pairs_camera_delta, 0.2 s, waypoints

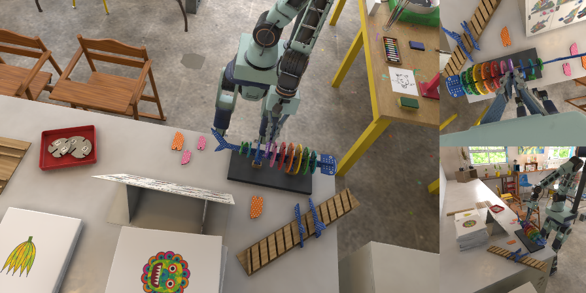R 179 -34 1097, -13 74 66, -98 -19 2, 5. Base. Camera 1100, 9 -54 -83

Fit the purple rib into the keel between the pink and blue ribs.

position x=-1 y=+2 z=+5 grip=-5 | base forward=+0 left=+0 turn_left=+0.0
